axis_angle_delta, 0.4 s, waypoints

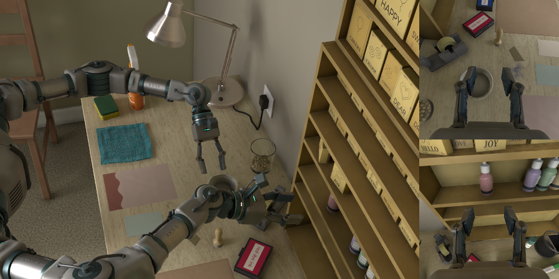R 761 -275 321, 96 -3 -29, -3 -100 0, 54. L 656 45 136, 5 -77 -64, -100 -6 0, 46. Base. Camera 354 -1015 1374, 18 68 -71, 97 -23 3

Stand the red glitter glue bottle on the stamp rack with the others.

right position: -0.1 0.2 0.0
left position: 0.0 0.0 0.0
base: 0.0 0.0 0.0
